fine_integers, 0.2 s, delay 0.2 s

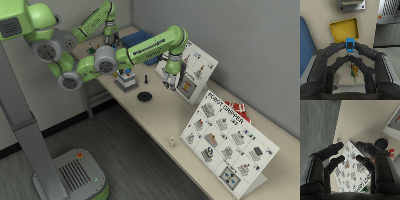R 517 -455 320, 0 0 -100, 94 34 0, 27, tips 19 -21 146, 18 21 147, -18 22 147, -18 -21 147. L 558 194 200, 0 1 -100, -100 9 1, 12, tips 18 14 146, 18 -15 145, -18 -7 146, -18 3 146. Base. Camera -150 -1181 1124, 43 60 -68, 80 -59 -1
51674,-45492,31997,18015,25724,73,2661,1868,-2143,14635,1842,2118,14662,-1842,2161,14672,-1842,-2117,14685,55766,19408,20032,-21146,23212,130,1210,1791,1356,14589,1842,-1454,14545,-1842,-662,14586,-1842,338,14617,0,0,0

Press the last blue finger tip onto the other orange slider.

52183,-45200,31874,18009,25744,22,2697,1868,-2184,14640,1842,2128,14646,-1842,2173,14669,-1842,-2125,14680,56024,18828,19529,-21177,23029,366,0,1798,-295,13830,1842,881,13482,-1842,1860,13146,-1842,-2169,13074,3,0,5
